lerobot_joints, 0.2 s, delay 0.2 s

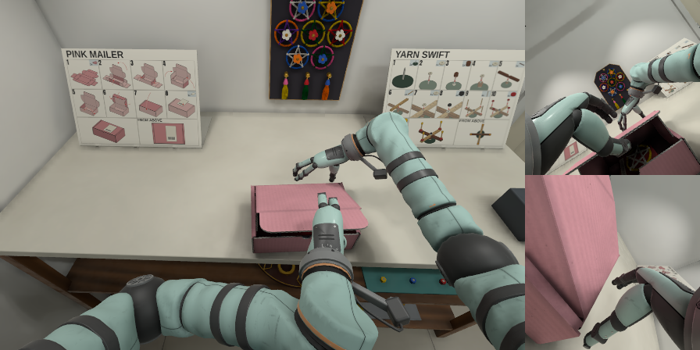R joints 61 27 -14 57 110 -100 -50, 629 -139 841, 17 19 -97, -7 98 18, 81, tips 13 -11 103, 18 87 105, 3 90 105. L joints 57 2 -65 118 18 -132 125, 417 -120 952, 58 -26 -77, -81 -7 -59, 40, tips 13 -13 104, 18 -66 105, 3 -66 105. Torso joints 196. Base. Head 0 35. Camera 178 -1 1317, 70 0 -72, 0 -100 0
{"right_j1.pos": 60.9, "right_j2.pos": 27.2, "right_j3.pos": -14.1, "right_j4.pos": 56.9, "right_j5.pos": 110.2, "right_j6.pos": -99.9, "right_j7.pos": -50.2, "right_grip.pos": 100, "right_thumb_x.pos": 12.9, "right_thumb_y.pos": -10.7, "right_thumb_z.pos": 103.2, "right_index_x.pos": 17.8, "right_index_y.pos": 87.3, "right_index_z.pos": 104.8, "right_middle_x.pos": 3.2, "right_middle_y.pos": 89.9, "right_middle_z.pos": 105.2, "left_j1.pos": 56.9, "left_j2.pos": 2.3, "left_j3.pos": -65.5, "left_j4.pos": 118.2, "left_j5.pos": 18.1, "left_j6.pos": -131.7, "left_j7.pos": 125.0, "left_grip.pos": 50, "left_thumb_x.pos": 12.8, "left_thumb_y.pos": -12.7, "left_thumb_z.pos": 104.2, "left_index_x.pos": 17.6, "left_index_y.pos": -65.8, "left_index_z.pos": 105.2, "left_middle_x.pos": 3.2, "left_middle_y.pos": -65.6, "left_middle_z.pos": 105.4, "t1.pos": 196.4, "forward.pos": 0.0, "left.pos": 0.0, "turn_left.pos": 0.0, "pan.pos": 0.0, "tilt.pos": 35.2}

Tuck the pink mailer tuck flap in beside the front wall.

{"right_j1.pos": 65.8, "right_j2.pos": 30.5, "right_j3.pos": -15.5, "right_j4.pos": 50.7, "right_j5.pos": 116.6, "right_j6.pos": -105.4, "right_j7.pos": -33.5, "right_grip.pos": 100, "right_thumb_x.pos": 12.7, "right_thumb_y.pos": -10.2, "right_thumb_z.pos": 102.8, "right_index_x.pos": 17.8, "right_index_y.pos": 89.0, "right_index_z.pos": 104.2, "right_middle_x.pos": 3.3, "right_middle_y.pos": 90.1, "right_middle_z.pos": 104.8, "left_j1.pos": 55.0, "left_j2.pos": 0.4, "left_j3.pos": -66.5, "left_j4.pos": 119.7, "left_j5.pos": 17.4, "left_j6.pos": -134.8, "left_j7.pos": 125.1, "left_grip.pos": 50, "left_thumb_x.pos": 12.9, "left_thumb_y.pos": -12.3, "left_thumb_z.pos": 104.2, "left_index_x.pos": 17.5, "left_index_y.pos": -65.3, "left_index_z.pos": 105.2, "left_middle_x.pos": 3.0, "left_middle_y.pos": -65.4, "left_middle_z.pos": 105.5, "t1.pos": 196.7, "forward.pos": 0.0, "left.pos": 0.0, "turn_left.pos": 0.0, "pan.pos": 0.0, "tilt.pos": 35.2}
